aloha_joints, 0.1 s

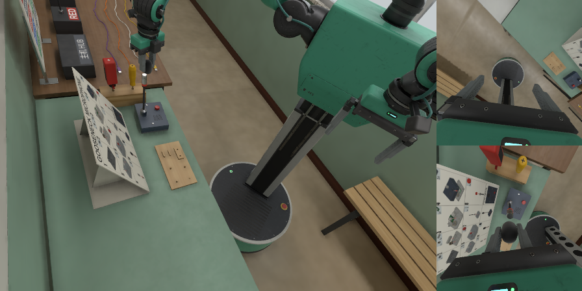R joints 14 119 -52 115 -74 48 97, 322 -617 311, 1 0 -100, -100 7 -1, 34. L joints 108 28 -83 118 111 -96 92, 421 52 536, 0 0 -100, 0 -100 0, 110. Torso joints 786. Base. Camera 919 -108 866, -63 -16 -76, -51 83 25
[1.882, 0.492, -1.443, 2.065, 1.945, -1.676, 1.611, 1.00, 0.243, 2.078, -0.902, 2.015, -1.296, 0.830, 1.688, 0.31, 0.786, 0.000, 0.000, 0.000]

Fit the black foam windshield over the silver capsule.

[1.881, 0.492, -1.444, 2.063, 1.944, -1.676, 1.609, 1.00, 0.247, 2.070, -0.938, 1.983, -1.283, 0.816, 1.643, 0.31, 0.786, 0.000, 0.000, 0.000]
